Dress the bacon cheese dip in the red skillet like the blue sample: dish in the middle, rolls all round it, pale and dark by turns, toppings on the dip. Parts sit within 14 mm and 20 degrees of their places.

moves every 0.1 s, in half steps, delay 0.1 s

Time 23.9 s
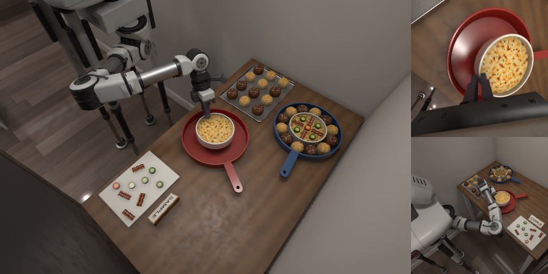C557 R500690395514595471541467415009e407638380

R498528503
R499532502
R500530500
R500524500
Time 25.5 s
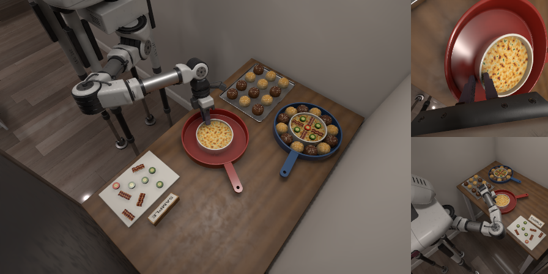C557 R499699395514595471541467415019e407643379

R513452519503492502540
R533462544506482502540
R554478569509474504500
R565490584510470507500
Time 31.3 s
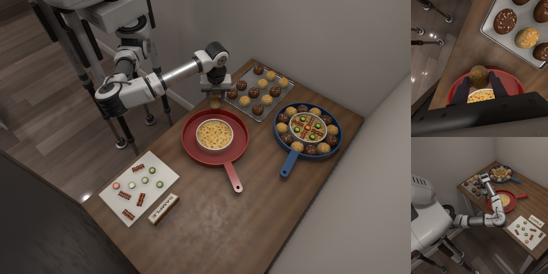C557 R505689408500600500600500504043e421644377

R469508465
R485504484500498500500
hold
hold
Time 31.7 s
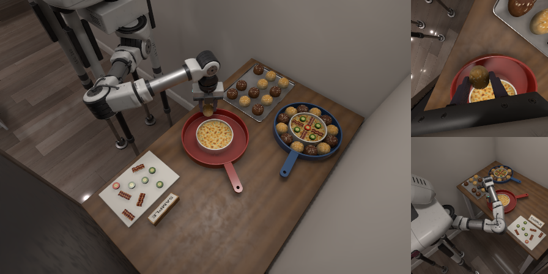C557 R500690404501600500600499507043e415646377

hold
hold
R502510501
R502524501
R502540501
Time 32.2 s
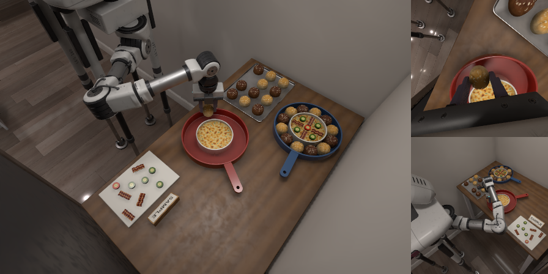C557 R501692404500600500600500507043e415647377

R500548500
R500544500
R500532500500500500509
R500516500
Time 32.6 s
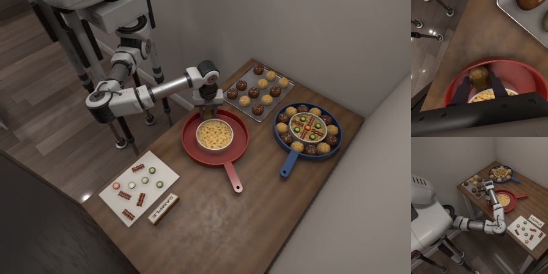C557 R501700404500600500600500507043e415651377

hold
hold
hold
hold
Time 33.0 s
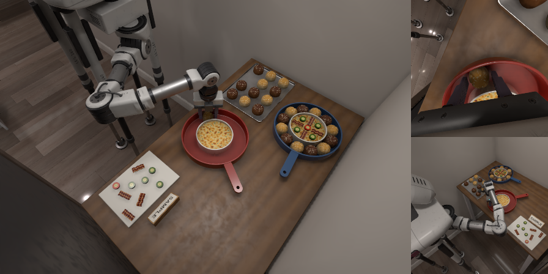C557 R501701404500600500600500507052e415652377

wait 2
R500484500
R500466503500500500510
R509456511500504500500
R522456528500508500500
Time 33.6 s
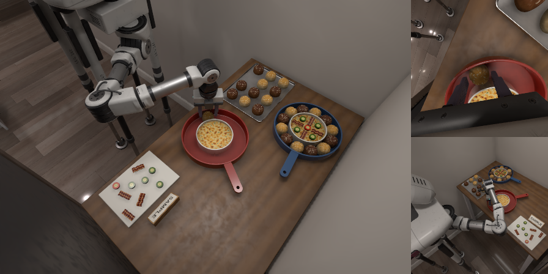C557 R501697404500600500600500506052e415650377

R544468552500514500500
R563482573500520500500
R574494586500524500500
R576502590500524500500
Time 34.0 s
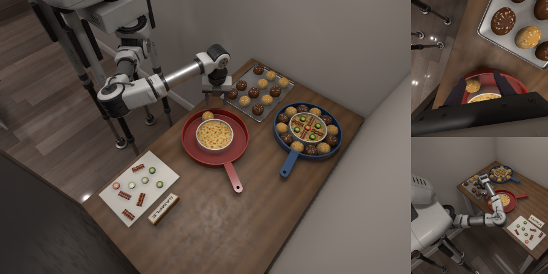C557 R511691416500600500600500495062e427644377

R574510589501524498500
R569514582501522498500
R553514563501516498500
R534512542500510500500
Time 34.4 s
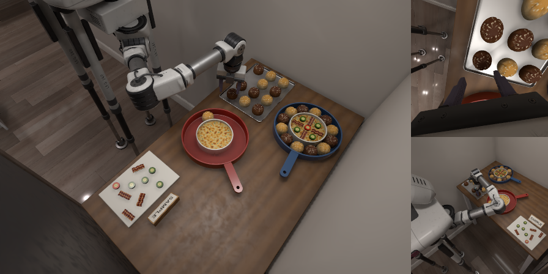C557 R525693434500600500598500478062e450640381

R517506520
hold
R500500500
hold
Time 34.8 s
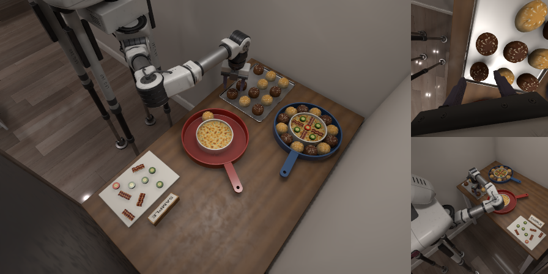C557 R529694438499600500597501475062e457639384

hold
hold
R498506499
R498516499
R500530497
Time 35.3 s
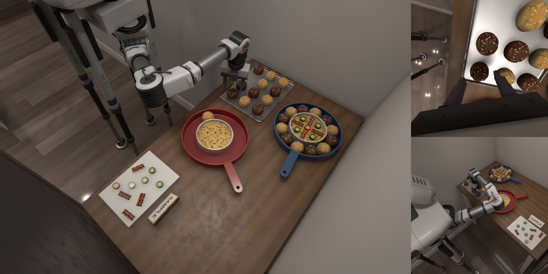C557 R528695437500600500597500475062e456640383

R500538500
R500534500
R500522500
hold
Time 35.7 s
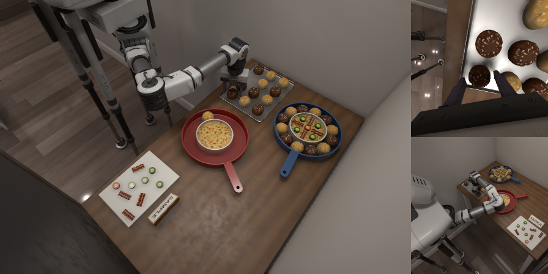C557 R528702437499600500597501476062e457643383

R500504500
hold
R500500500501500498481
hold
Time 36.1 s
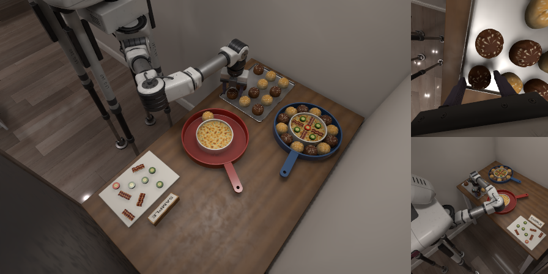C557 R528703437500600500597500476062e456643383

hold
hold
hold
hold
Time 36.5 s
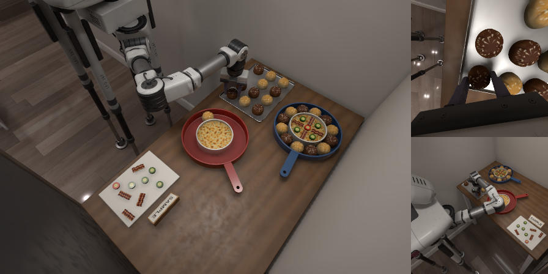C557 R528703437500600501597500476047e456644382

hold
hold
hold
R500484500
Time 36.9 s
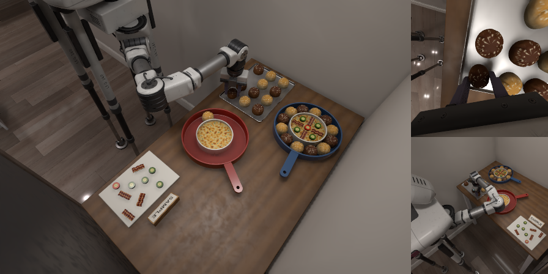C557 R528703437500600501597500476043e456644382

R500466500
R498444496500502500500e499480504
R494434488499506502500
R484440464500510500500
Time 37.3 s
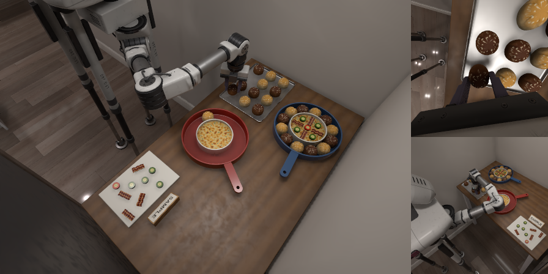C557 R528694437500600501597500475043e456641383

R472458440500514500500
R461480415500518500500
R456496404500520500500
R454508400500522500500
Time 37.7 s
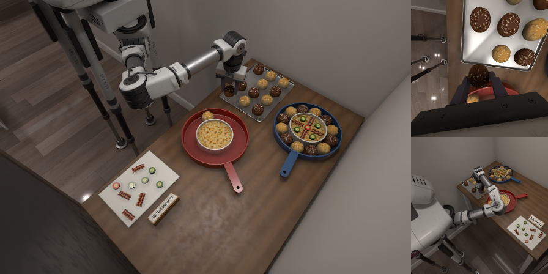C557 R522687423500600500593500464043e445638380

R458512405499520502500
R467514426499514502500
R477510453500508500500
R489506477500504500500
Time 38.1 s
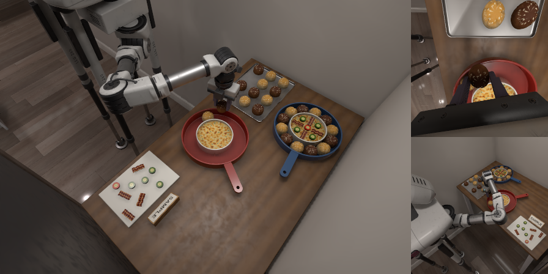C557 R514689406500600501588500453043e430640378

hold
hold
hold
hold
R500510500
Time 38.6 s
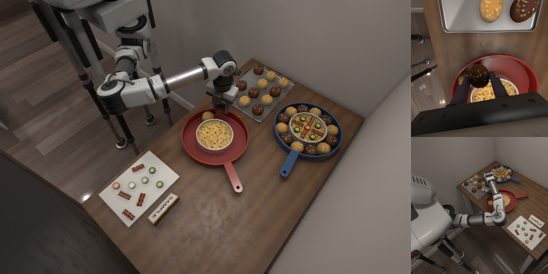C557 R513690404500600501588500452043e427641378

R500524500
R500540500
R500546500498502499500
R500540500498514499500
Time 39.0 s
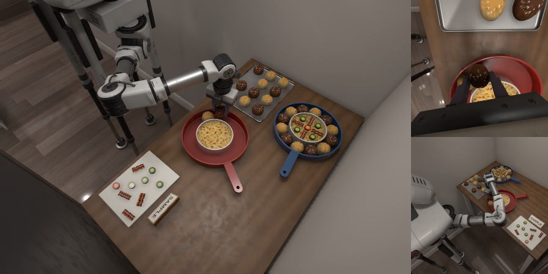C557 R513694404500600500588500452043e427643377

R500528500500526500500
R500518500500526500500
R500514500500520500508
R500510500500512500500
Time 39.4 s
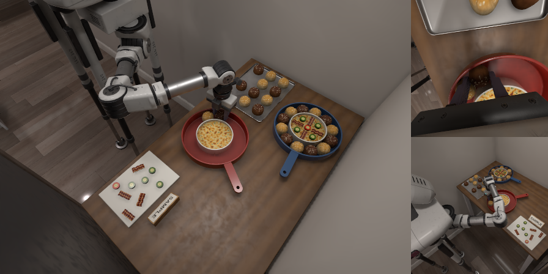C557 R513700404500600499580500440043e427645377

R500506500
hold
hold
hold
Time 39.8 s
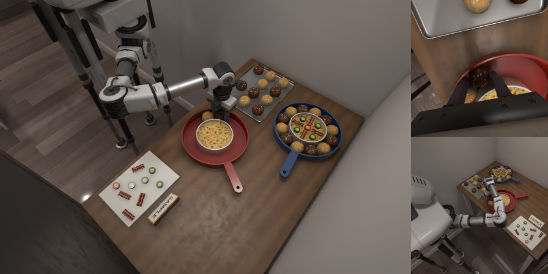C557 R513702404500600499577500436051e427645377

hold
R500500500
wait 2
R500486500
R502470501500500500511
R506458505500504500500
R519454509500508500500
